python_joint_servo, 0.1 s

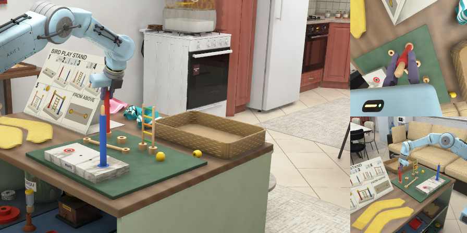R joints -4 62 12 53 -3 65 89, 759 185 924, 11 41 -91, 97 -25 1, 18. Torso joints 529. Camera -306 -1060 1311, 72 64 -27, 67 -74 3
arm.servo_j([-0.072, 1.083, 0.211, 0.930, -0.054, 1.132, 1.546])
arm.gripper.move(0.018)
torso.move(0.529)

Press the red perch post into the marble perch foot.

arm.gripper.move(0.000)
